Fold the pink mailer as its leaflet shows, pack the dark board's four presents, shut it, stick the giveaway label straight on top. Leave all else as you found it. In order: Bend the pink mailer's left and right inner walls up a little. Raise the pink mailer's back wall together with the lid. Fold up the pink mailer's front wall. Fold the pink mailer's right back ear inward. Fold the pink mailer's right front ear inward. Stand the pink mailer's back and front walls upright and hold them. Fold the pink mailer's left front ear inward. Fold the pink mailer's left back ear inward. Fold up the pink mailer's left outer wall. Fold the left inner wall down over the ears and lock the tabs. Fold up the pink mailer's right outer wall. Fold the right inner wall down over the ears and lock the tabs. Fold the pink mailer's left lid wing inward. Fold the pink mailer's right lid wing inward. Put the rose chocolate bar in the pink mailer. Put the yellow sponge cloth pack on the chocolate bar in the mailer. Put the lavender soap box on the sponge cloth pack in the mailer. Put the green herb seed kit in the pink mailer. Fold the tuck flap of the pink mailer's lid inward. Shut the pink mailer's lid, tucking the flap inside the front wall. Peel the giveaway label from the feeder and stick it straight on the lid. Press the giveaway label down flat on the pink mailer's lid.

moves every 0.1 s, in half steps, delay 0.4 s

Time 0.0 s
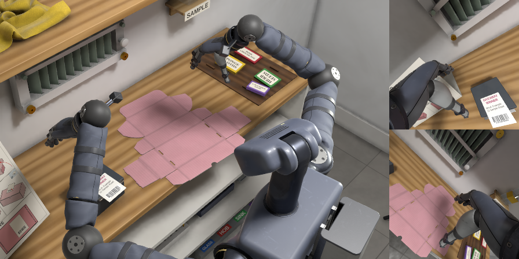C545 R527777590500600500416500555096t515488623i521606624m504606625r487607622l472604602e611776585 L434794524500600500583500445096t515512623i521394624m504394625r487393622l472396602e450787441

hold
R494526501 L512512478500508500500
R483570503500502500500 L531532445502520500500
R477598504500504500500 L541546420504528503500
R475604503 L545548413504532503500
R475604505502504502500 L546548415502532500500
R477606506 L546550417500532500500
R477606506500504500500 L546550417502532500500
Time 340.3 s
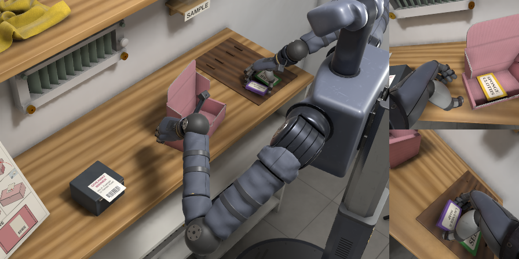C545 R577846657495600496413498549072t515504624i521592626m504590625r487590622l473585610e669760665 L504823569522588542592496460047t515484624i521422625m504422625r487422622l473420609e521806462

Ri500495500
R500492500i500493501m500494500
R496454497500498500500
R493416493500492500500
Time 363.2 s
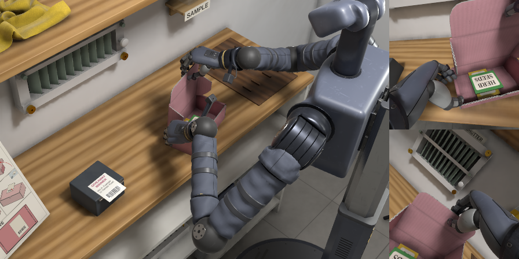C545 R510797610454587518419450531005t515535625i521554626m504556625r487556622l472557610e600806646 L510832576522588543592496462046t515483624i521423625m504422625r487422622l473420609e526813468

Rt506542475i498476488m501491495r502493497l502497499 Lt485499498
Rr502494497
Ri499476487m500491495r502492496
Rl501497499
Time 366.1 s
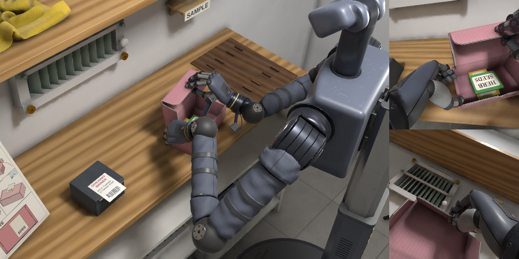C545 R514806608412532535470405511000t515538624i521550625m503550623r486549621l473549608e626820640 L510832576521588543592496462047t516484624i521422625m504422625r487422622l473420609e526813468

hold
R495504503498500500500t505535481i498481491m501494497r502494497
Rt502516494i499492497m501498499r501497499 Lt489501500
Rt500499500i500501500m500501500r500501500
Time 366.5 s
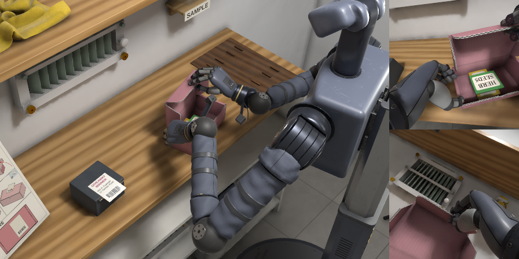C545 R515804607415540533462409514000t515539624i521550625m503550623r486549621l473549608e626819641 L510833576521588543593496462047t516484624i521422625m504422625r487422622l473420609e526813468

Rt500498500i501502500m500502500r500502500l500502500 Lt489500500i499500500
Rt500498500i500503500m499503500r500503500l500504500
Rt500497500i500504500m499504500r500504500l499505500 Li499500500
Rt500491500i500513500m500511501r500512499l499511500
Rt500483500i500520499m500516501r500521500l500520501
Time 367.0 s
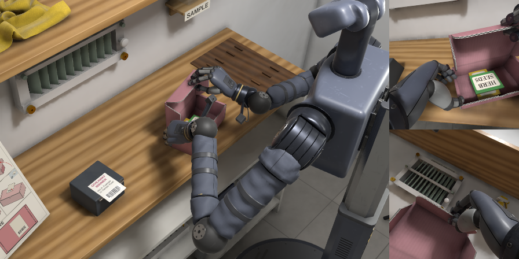C545 R515804607415541533462409514000t515537624i521552626m504551623r486550622l473549608e626819641 L510833576521588543593496462047t516484624i521423625m504422625r487422622l473420609e526813468

Rt500478500i500524499m501519501r500523500l499526501
Rt500484500i500518500m501518501r501516501l500518501
Rm501513501r501511500l501511499
Ri500503500l501506499
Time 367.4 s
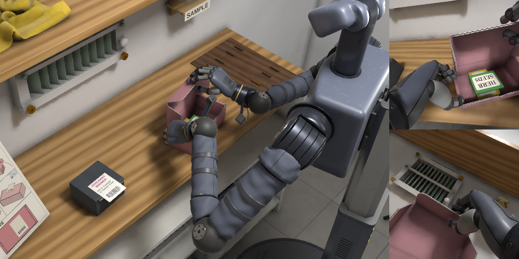C545 R515804608415541533462409515014t515531624i521561626m503559624r486559621l472558609e626819641 L510832576521588543592496462047t516484624i521423625m504422625r487422622l473420609e526813468

Lt490500499
hold
hold
hold
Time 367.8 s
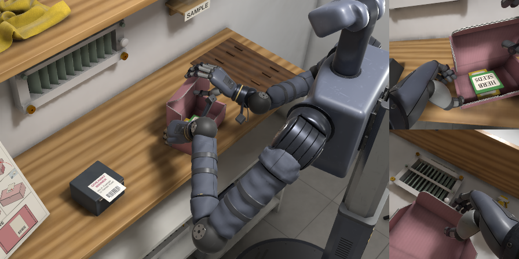C545 R515804607415541533462409515054t515512624i521582625m504581625r487581622l473582609e626819641 L510832576521588543592496462047t516484624i521423625m504422625r487422622l473420609e526813468

R498502502 Lt490499500
R509498494499500496500
R525494486497500493500 Li501500500
R536492482498500491500 Lt490499500
R536492482496500489500
R519492483494502479500 Lt490499500
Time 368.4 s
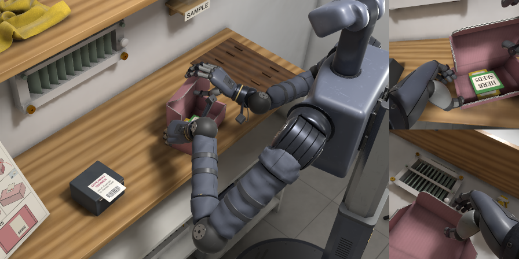C545 R515804607415541533462409515055t515512624i521582625m504582625r487582622l473584609e626819641 L510833576521588543592497462047t516484624i521423625m504422625r487422622l473420609e526813468

R499492484493504462500e452508483 Li499500500
R489490484492502454500e426504482
R489490484491500451500e418498481
R486484489488496455500e418490483
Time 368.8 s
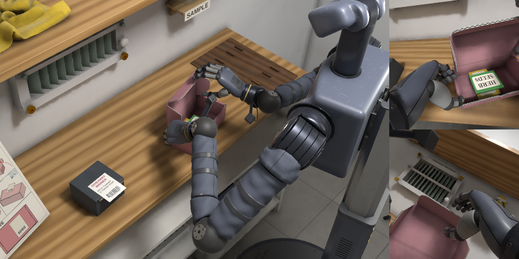C545 R522802604417546532457411516055t515512624i521582625m504582625r487582622l473584609e629820640 L510833576521588543592496462046t516483624i522423625m504422625r487422622l473420609e526813468

R478476496487492461500e419482489
R464466508485482471500e431470510 Li500499500
R452456519486474479500
R443458524487472483500
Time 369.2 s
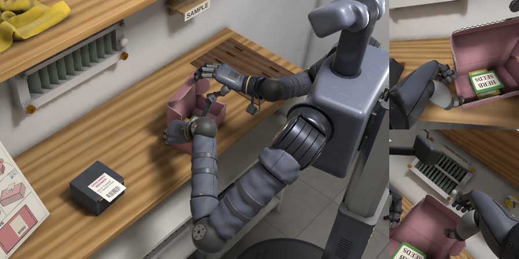C545 R523801600436571529433430522055t515512624i521582625m504582625r487582622l473584609e617821636 L510832576521588543592496462046t516484625i521423625m504422625r487422622l473420609e526813468

R437470523489476482500
R423486520490484476500 Lt490500499
R409498518493492470500
R433504512498496477500
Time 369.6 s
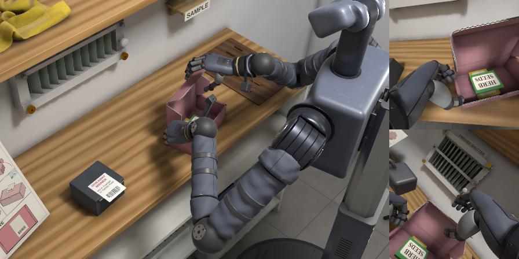C545 R517794600451586515416449519055t515512624i521582625m504582625r487582622l473584609e602815638 L510832576521588543592496462046t516483625i521423625m504422625r487422622l473420609e526813468

R471504505
hold
Li500498501
Lt489499500
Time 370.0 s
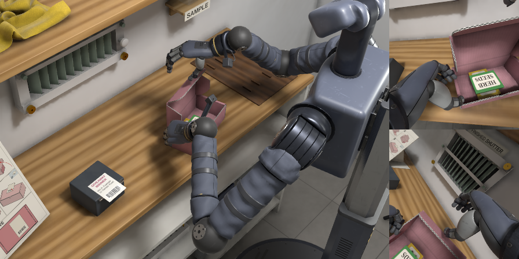C545 R500790604468595503406468510055t515512624i521582625m504582625r487582622l473584609e586803639 L510833576521588543592496462046t516484624i521423625m504422625r487422622l473420609e526813468

Li500498501
R493504503 Lt489499500
R493506503
Lt489499499
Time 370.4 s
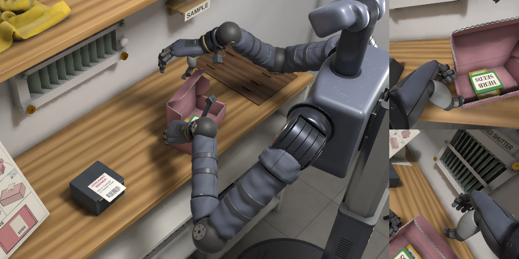C545 R499790604469595504405469510055t515512624i521582625m504582625r487582622l473584609e586803639 L510833576521588543593497462046t516484624i521423625m504422625r487422622l473420609e526813468

Li499498500
hold
Li499497499
R500510500499500494500
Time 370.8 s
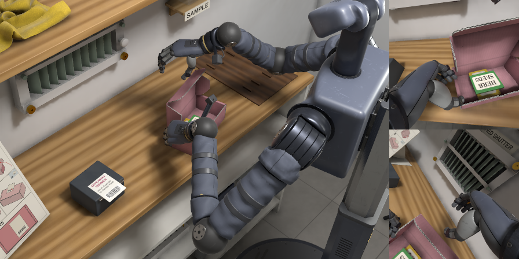C545 R499790604469595504405469510055t515512624i521582625m504582625r487582622l473584609e586803639 L510832576521588543593497462046t516484625i521423626m504422625r487422622l473420609e526813468

R512524492497502483500
R521536486496502479500
R528540483497500483500
R532540484498500487500
R536538482 Li500499501
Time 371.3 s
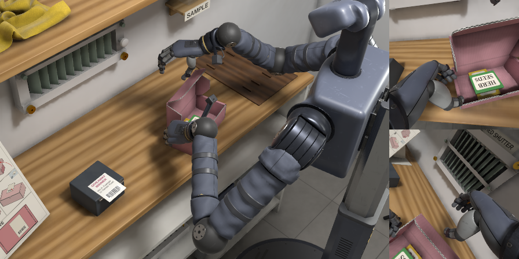C545 R499791604470595504405470510055t515512624i521582625m504582625r487582622l473584609e586803639 L510833576521588543592497462046t516484624i521422625m504422625r487422622l473420609e526813468

R536540482
R532542482
R530544483 Lt489498500
R527546485t500498501 Li500499500
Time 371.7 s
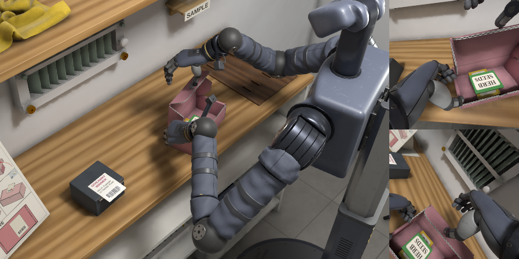C545 R506798600482598502402482511054t515512624i521582625m504582625r487582622l473584609e587805637 L510833576521588543592496462047t516484624i521422625m504422625r487422622l473420609e526813468

R523548488e538520503
R518550491t501498501
R509550496i500498501
R500550500
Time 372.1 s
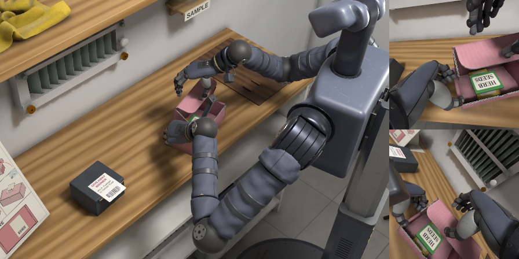C545 R515808595483599502402483511053t515513624i521582625m504582625r487582622l473584609e596813636 L510832576521588543593497462046t516484624i521422626m504422625r487422622l473420609e526813468

R491548504t500503499i500497500m500499499r500495500l500495500 Li501500500
R486538510t500508499i500496500m500498500
R482528511 Lt489500499i500501500
R482522511t499508500i500496500r500498500l499498500 Li500501500
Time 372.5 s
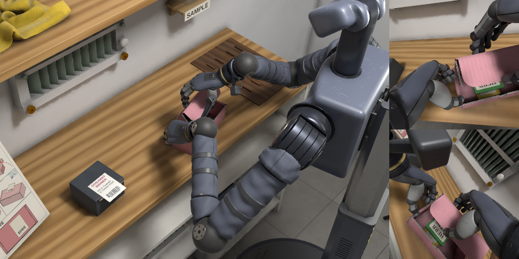C545 R519816593483599502402483511057t515510625i521583625m504582625r487582622l473584609e601815636 L510832576521588543592496462046t516483625i521422625m504422625r487422622l473420609e526813468

R484516509i500495500m500499500r500498500l499498500
R489510506t500507500i500495500m500498500r500497500l500497500
R491508504i500495500m500497500r500497500
Rt501507500i500495500l500497500 Li500501500
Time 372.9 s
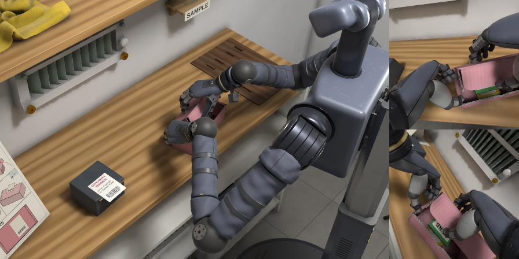C545 R518822594483598502402483511055t516511624i521582625m504580625r487578622l473580609e605817636 L510832576521588543592496462046t516483625i521422625m504422625r487422622l473420609e526813468

Rt501507499m500498499r500498500
Rt501505500m500499500
Rt501504500
Rt501501500i500497500
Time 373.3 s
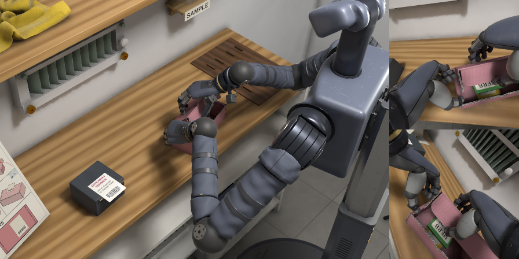C545 R516824595483598502402483511050t515514625i521580625m504578625r487575622l473577609e605817636 L510833576521588543593496462046t516484624i521422625m504422625r487422622l473420609e526813468

R498514502m500501500 Li499501500
R504520499t501501500i500498500
R507524495
R509526496
R509528496499500496500t499503500
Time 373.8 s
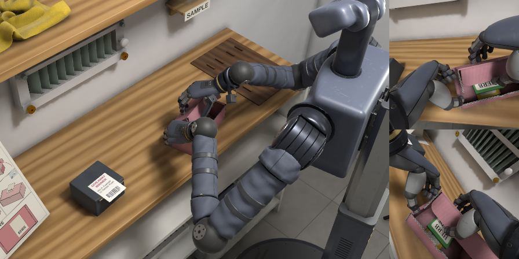C545 R516824595482598502402482511048t515515625i521579626m504576625r488573622l472575609e605817636 L510833576521588543593496462046t516484624i521422625m504422625r487422622l473420609e526813468

R507530495499500494500i500497500
R502524498
hold
Ri500497500
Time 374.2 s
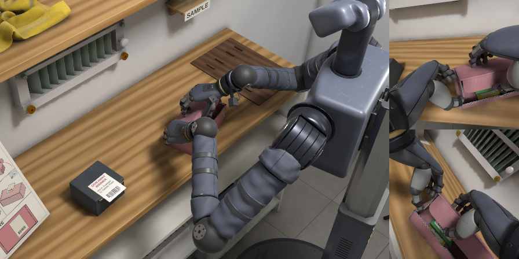C545 R518826593482598502402482512053t516512625i521581625m504578625r488573622l472575609e608819635 L510832576521588543592496462046t516484624i521422625m504422625r487422622l473420609e526813468

R496512501499498494500
hold
Li500502500
R495510503
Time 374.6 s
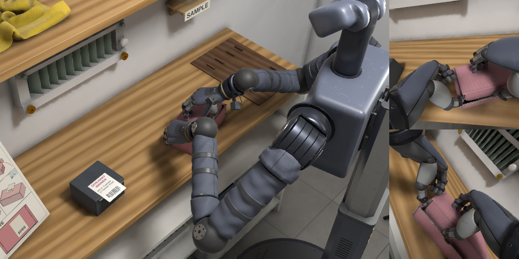C545 R520829593482598501402482512056t517510625i521581625m504579625r488573622l472575609e610820635 L510832576521588543592497462046t516484624i521422625m504422625r487422622l473420609e526813468

R501508506500500500500t498502500i500501501m500502501r500505501l500504501
R509508508502500502500t498493500i500509501m500511501r500516501l500513500 L500528500
R513514506501500504500t498487500i500515500m500517500r500519501l500521497 L498514498
R515518505501500506500t499487499i500514499m500515499r500518499l501516497 L496496497
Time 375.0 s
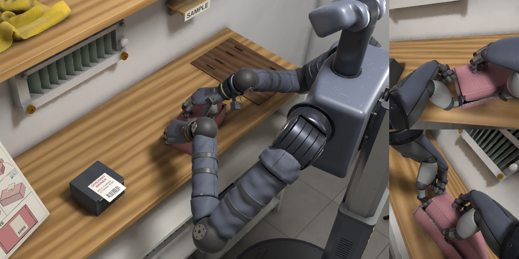C545 R520829593483599501402483512056t517509625i521581626m504580625r488573622l472575609e609820635 L510832576521588543593497462046t516484624i521423625m504422625r487422622l473420609e526813468

R516518501500500508500i500510498r500512498 L495480495t490499500i500501500
R519518495500500508500i500505499l500504498 L496464491t494499500i500499500e484484497
R517520495502500509500 L496458491t506500501
R515522495501500506500m501497501r500501500 L497460493t508501500
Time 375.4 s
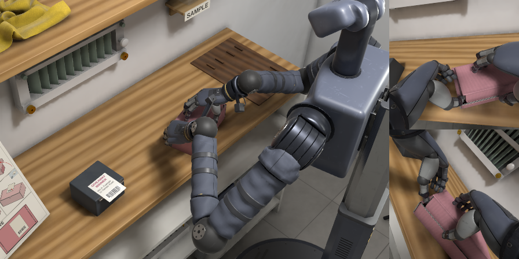C545 R523830593479598502403479512078t515501625i521594626m504593626r487590623l472592608e613820636 L510832576521588542593496462046t515483624i521423625m504422625r487422622l473420609e526813468

R511522498501500504500i500497501 L497476495t507501500
R506522499502498502500i500495501m501494501 L498490500
R502522498i500494501m500493501
R502522498498500500500i500493501m500492501 Lt501500500
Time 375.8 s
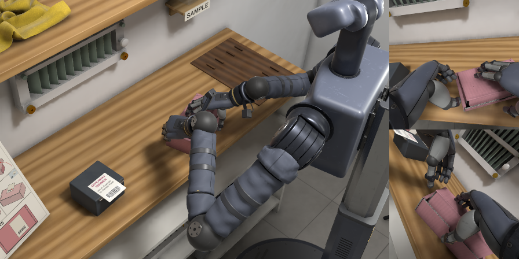C545 R526834592471596503405471511093t515496624i521604624m504603624r487599621l473596606e623822636 L509824574520588542593497463045t511483625i521423625m504422625r487422622l473420609e522810468

R500516500m501491501
R500512502500500498500i500496501m501491501
Rm501490501
hold
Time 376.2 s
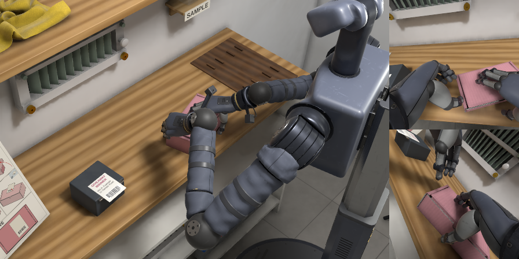C545 R527837592469595503406469511090t515496624i521600625m503603625r487599621l473596606e627823635 L508823574520588542593497462046t514484624i521423625m504422625r487422622l473420609e522810469

Rm501489501
hold
R504508501t500497500i499502501m501492501r500503500l499504498 L500502500500500502500t500497500i500504500m500503500r500504500l500504500
R513494494i499503500 L507500497498502520500t500495500i500505500m500505500r500505500l500506500
R525478488i499503500l499504498e495498503 L513500496496506542500t500495500i500505500m500505500r500505500
R520452490i500501500e480494507 L518500493496508552500t500496500i500505500m500505500r500505500l500505500
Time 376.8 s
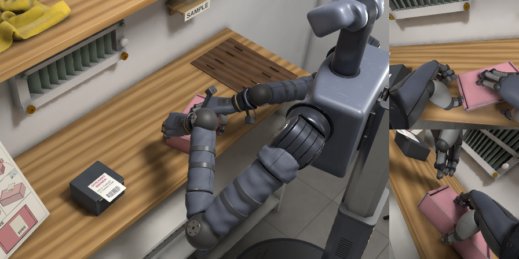C545 R526837592468595503406468511088t515496624i521597625m504601625r487599621l473597606e627823635 L508823574520588542593497462046t515484624i521423625m504422625r487422622l473420609e522810469

R508432501500498498500m499505500 L520498493496506554500t500499500i500501500m500501500r500504500
R498438532500480500500i501502499m499507499 L518500491496506554500t501490498i500506499m500503499
R498454567499460504500m499507499 L516500491496508554500t500498500i500501500m500502500
R500462587497448506500 L514500490496508554500t501491498i500506499m500503499e519504475
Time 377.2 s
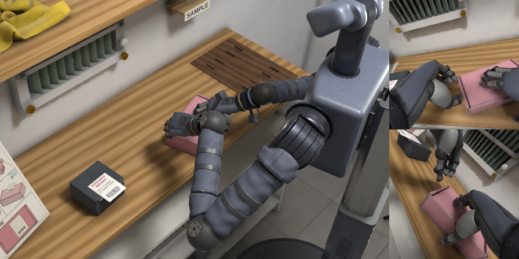C545 R530834590469595503406469511089t515493624i520599626m505594626r487602621l473598605e627823635 L509823573503591540590515460037t515479624i521428625m504427625r487427622l473426609e523811468

R502462588497446507500 L510500488496506552500t499503501i500498501m500501501e518498471
R499464581497452507500e548374590 L497502471501506539500i500498500e515484452
R497468571497460506500 L484502454505504525500t499504501e511466433
R497474560497466504500 L474500442509504518500e506450424
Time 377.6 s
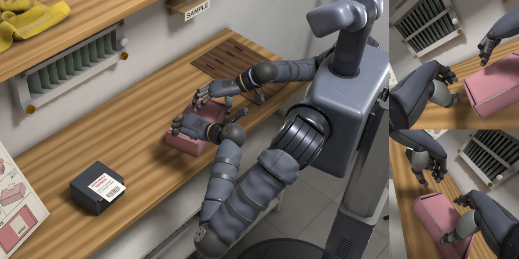C545 R530822599468595497406468492091t515493624i521598627m504601625r487602621l472599605e627815646 L512823571469587539575547454028t516474624i521432625m504430625r488430622l473428609e528813465

R497484536497480504500 L462498430510504514500e504428411
R499494514 L454496418508502510500e501406407
L452494410507500505500
L450492407
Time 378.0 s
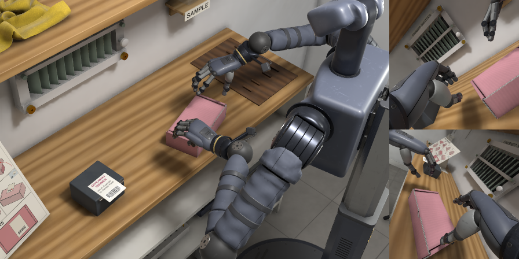C545 R530815614467593485415464462092t515493624i521597627m504601625r487602621l472599605e637790666 L510822564449575542559566453030t515475624i521431625m504431626r488430622l473428609e531810455

L445494410500498502500
L445494414500496502500
L442496416501494504500
L443500414503494507500
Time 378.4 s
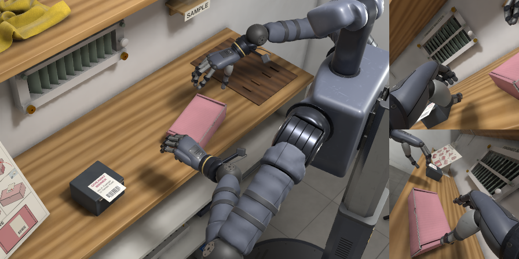C545 R530814617467593482418463458092t515493624i521597627m504601625r487602621l472599605e638785668 L499821544445570547554572456030t515475624i521431625m504431626r488430622l473428609e531785433

L441504414506498509500
L440506416508500510500
L438510417510502512500
L443512426512502512500
